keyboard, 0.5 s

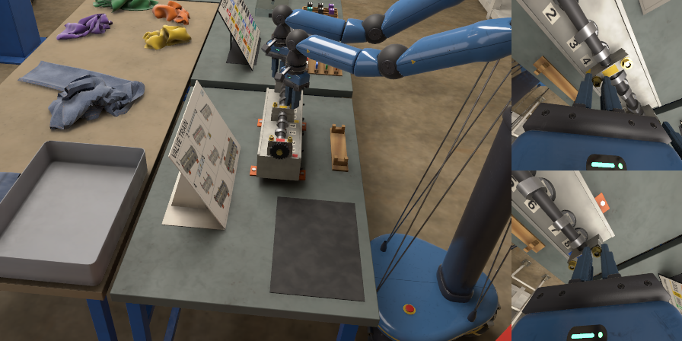R 116 866 1647, 0 100 0, -89 0 46, 19. L 156 867 1442, 0 100 0, -64 0 77, 19. Base. Camera 1057, 2 63 78, 100 -4 0

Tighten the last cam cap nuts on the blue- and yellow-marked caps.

R> q64 L> q64
